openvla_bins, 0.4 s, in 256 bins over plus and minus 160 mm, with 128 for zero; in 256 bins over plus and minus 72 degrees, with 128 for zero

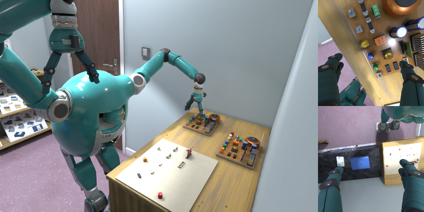R -250 -67 562, -5 92 40, 61 -29 74, 126, tips 0 -75 146, 12 74 147, -12 74 147. L 234 45 1300, -7 91 42, 51 39 -77, 126, tips 0 76 145, 12 -73 147, -12 -73 147. Base. Camera 624, 5 -92 -40

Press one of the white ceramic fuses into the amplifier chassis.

128 128 128 128 128 128 255 128 128 128 128 128 128 128 128 128 116 135 102 127 148 138 225 128 118 128 128 137 128 128 138 128 128 128 128
